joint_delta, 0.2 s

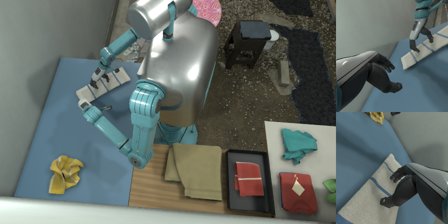R joints 50 17 -78 72 48 -38 4, 481 -8 30, -1 0 -100, 60 80 -1, 64, tips 15 7 124, 21 86 125, 4 86 125. L joints -3 28 -8 123 30 -59 -3, 422 214 142, 19 -8 -98, -89 41 -21, 46, tips 15 -16 124, 21 -78 125, 4 -78 125. Torso joints 380. Base. Camera -127 541 1213, 11 -39 -92, -95 -32 2

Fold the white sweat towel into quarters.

R500496497485515510480501t500500500i500500500m500500500 L500500500500500500500499t500500500i500500500m500499500 B500500500
